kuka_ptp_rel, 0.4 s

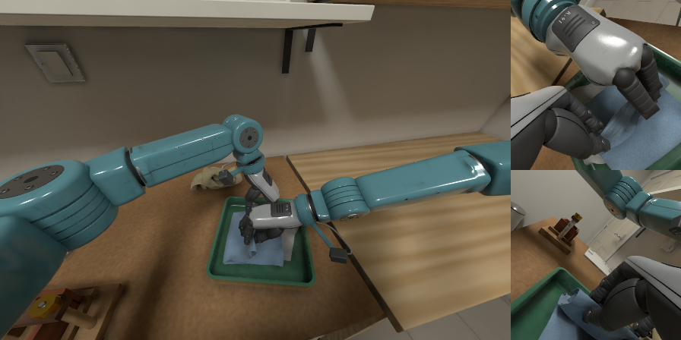R joints -57 127 55 131 60 -5 23, 445 -50 66, 11 41 -90, 25 87 43, 0, tips 13 37 125, 20 50 125, 5 51 127. L joints 106 -3 -85 68 96 -82 -35, 525 -73 66, 10 37 -92, 25 89 38, 0, tips 15 -37 125, 21 -52 126, 5 -51 126. Torso joints 137. Base. Head -12 38. Camera 233 -18 439, 77 -16 -62, -21 -98 0

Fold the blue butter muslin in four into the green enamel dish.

R: PTP_REL {A1 0.86, A2 -2.51, A3 -5.00, A4 0.03, A5 -1.29, A6 4.96, A7 -2.46}
L: PTP_REL {A1 -0.49, A2 -4.00, A3 -1.38, A4 -3.36, A5 -1.47, A6 -0.09, A7 0.26}
L: GRIP(0.5)
